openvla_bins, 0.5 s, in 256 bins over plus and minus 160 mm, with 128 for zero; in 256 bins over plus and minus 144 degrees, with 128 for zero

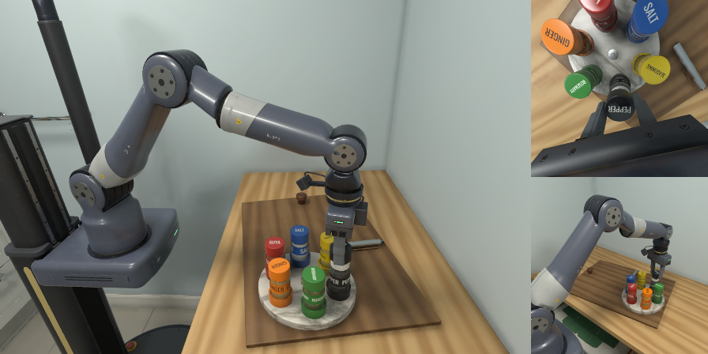R 155 151 614, 7 90 42, 35 -42 84, 44. Base. Camera 556, -6 -90 -43

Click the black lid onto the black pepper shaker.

128 129 129 128 128 128 73 128 128 128
